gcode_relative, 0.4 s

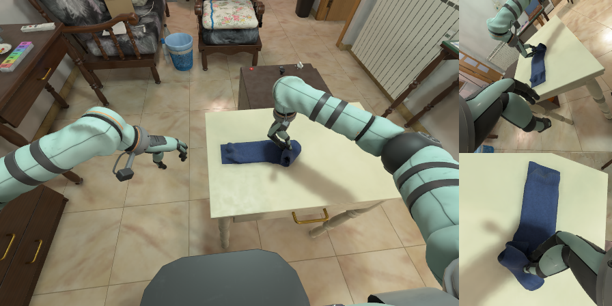R 483 -238 834, -45 -53 -72, 46 55 -69, 2, tips 13 25 106, 18 40 105, 4 40 106. L 423 113 897, 0 0 -100, -45 89 0, 40, tips 12 -13 105, 18 -66 106, 3 -66 105. Base. Head -6 49. Camera 136 -8 1354, 55 -7 -83, -10 -99 1

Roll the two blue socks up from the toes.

T1 G91 G1 X-2.2 Y-2.4 Z2.3 A0.0 B0.0 C0.0 S56.5
T1 M100 (thumb) -3.7 -57.4 14.2
T1 M100 (index) 2.5 50.1 9.9
T1 M100 (middle) -0.5 40.0 5.2
T2 G91 G1 X0.0 Y0.0 Z0.0 A0.0 B0.0 C0.0 S40.2
